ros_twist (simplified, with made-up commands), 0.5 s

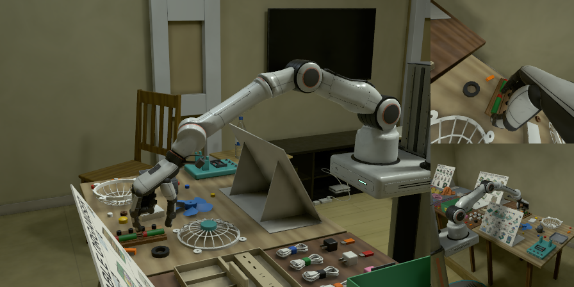R 902 85 52, 1 -1 -100, 100 6 1, 44, tips 22 22 177, 21 111 178, 9 62 105, -14 57 94, -30 56 85. Base. Camera 1102 1332 631, -29 -92 -26, -95 31 -1

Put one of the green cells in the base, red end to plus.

twist: {linear: {x: -0.001, y: 0.002, z: -0.026}, angular: {x: 0.00, y: 0.00, z: 0.00}}
gripper: {position: 0.044}
thumb: {thumb_x: 0.000, thumb_y: 0.000, thumb_z: 0.000}
index: {index_x: 0.000, index_y: 0.000, index_z: 0.000}
middle: {middle_x: 0.000, middle_y: 0.000, middle_z: 0.000}
ring: {ring_x: 0.000, ring_y: 0.000, ring_z: 0.000}
little: {little_x: 0.000, little_y: 0.000, little_z: 0.000}
cmd_vel: {linear: {x: 0.000, y: 0.000}, angular: {z: 0.000}}
